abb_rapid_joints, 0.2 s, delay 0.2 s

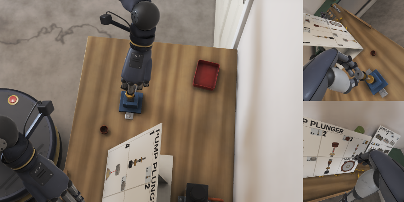R joints 97 14 -73 81 -120 93 -118, 622 -8 311, 0 0 -100, 100 0 0, 96, tips 15 -12 123, 21 106 124, 4 106 125, -13 107 122, -28 104 102. L joints 79 72 -79 93 113 -65 -49, 518 344 145, -1 1 -100, -45 90 2, 6, tips 12 -36 123, 24 -59 125, 6 -55 123, -10 -40 62, -21 -40 55. Torso joints 719. Base. Camera 927 -73 1360, -25 31 -92, 77 64 1
T_ROB_R: MoveAbsJ [97.0,14.3,-73.5,81.1,-119.9,92.9,-118.3], vmax, fine, tool0;
T_ROB_R: g_MoveTo 96.0;
T_ROB_R: Set_thumb [14.9,-12.0,123.1];
T_ROB_R: Set_index [21.1,105.6,124.2];
T_ROB_R: Set_middle [4.0,106.3,125.3];
T_ROB_R: Set_ring [-12.5,106.7,121.6];
T_ROB_R: Set_little [-28.2,104.4,102.2];
T_ROB_L: MoveAbsJ [79.0,71.9,-79.2,92.9,113.1,-65.1,-48.6], vmax, fine, tool0;
T_ROB_L: g_MoveTo 5.6;
T_ROB_L: Set_thumb [11.7,-36.4,122.9];
T_ROB_L: Set_index [24.4,-58.7,125.4];
T_ROB_L: Set_middle [6.2,-55.3,122.5];
T_ROB_L: Set_ring [-9.9,-40.1,61.7];
T_ROB_L: Set_little [-20.8,-39.6,55.2];
Set_torso [719.1];
Set_base [0.0,0.0,0.0];

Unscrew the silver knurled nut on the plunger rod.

T_ROB_R: MoveAbsJ [97.0,14.5,-73.4,81.4,-119.9,93.0,-118.2], vmax, fine, tool0;
T_ROB_L: MoveAbsJ [79.6,78.4,-81.3,111.1,80.5,-53.4,11.4], vmax, fine, tool0;
T_ROB_L: g_MoveTo 1.8;
T_ROB_L: Set_thumb [14.9,-38.4,122.9];
T_ROB_L: Set_index [23.4,-53.7,123.4];
T_ROB_L: Set_middle [6.2,-57.3,123.5];
T_ROB_L: Set_ring [-9.9,-41.0,58.1];
T_ROB_L: Set_little [-21.1,-40.7,52.7];
Set_base [0.1,0.0,0.0];
